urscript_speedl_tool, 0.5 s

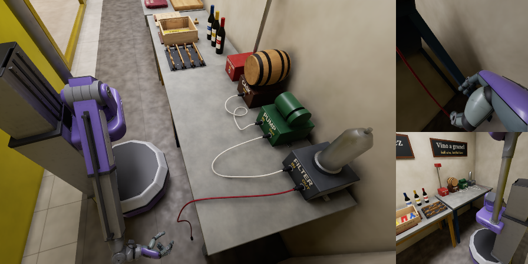R -148 1084 105, 64 31 71, 74 0 -67, 49, tips 15 16 122, 24 80 123, 7 80 123, -9 31 78, -18 32 70. Base. Camera 1522, 1 80 59, 100 -1 0

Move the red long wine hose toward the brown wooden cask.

speedl(in_tool([-0.085, 0.000, 0.028, 0.00, 0.00, 0.00]), a=5)
rq_move(121)
set_thumb([0.000, 0.000, 0.000])
set_index([0.000, 0.000, 0.000])
set_middle([0.000, 0.000, 0.000])
set_ring([0.000, 0.000, 0.000])
set_little([0.000, 0.000, 0.000])
set_base([0.000, 0.000, 0.000])
